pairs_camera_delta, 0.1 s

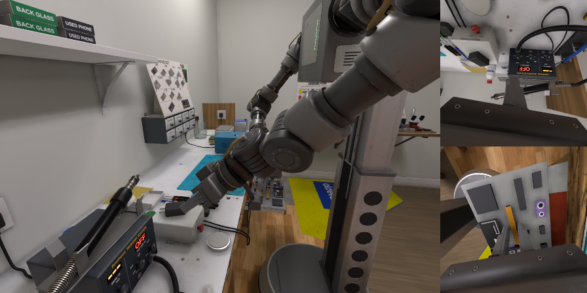R 225 203 951, 3 95 31, -97 -5 24, 19. L -75 138 463, -71 60 37, -34 17 -92, 0. Base. Camera 528, -3 -95 -30

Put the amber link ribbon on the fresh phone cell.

R: position x=+0 y=+6 z=+2 rotation rx=-0.1 ry=+0.0 rz=+0.0 | L: position x=+0 y=+0 z=+0 grip=+1 | base forward=+0 left=+0 turn_left=+0.0
